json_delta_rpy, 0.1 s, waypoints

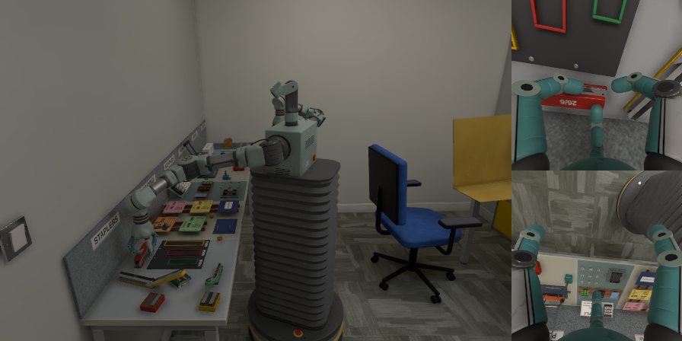R 241 -422 312, 0 0 -100, 0 100 0, 142, tips 0 -82 147, 71 41 147, -71 41 147. L 442 609 53, 0 0 -100, -89 46 0, 40, tips 0 30 133, 24 -14 132, -24 -14 132. Base. Camera -468 1457 799, 40 -85 -33, -91 -42 -3

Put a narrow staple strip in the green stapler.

{"right": {"position": {"x": -0.1, "y": -0.2, "z": -0.2}, "rotation": {"roll": -0.1, "pitch": 0.0, "yaw": 0.0}}, "left": {"position": {"x": -59.9, "y": 82.6, "z": 0.0}, "rotation": {"roll": 0.1, "pitch": 0.0, "yaw": -46.9}, "grip": 0.29, "thumb": {"thumb_x": 0.0, "thumb_y": -0.5, "thumb_z": -0.6}, "index": {"index_x": 0.9, "index_y": -0.6, "index_z": 1.2}, "middle": {"middle_x": -1.8, "middle_y": -0.5, "middle_z": 0.7}}, "base": {"forward": 0.4, "left": -0.4, "turn_left": 0.0}}
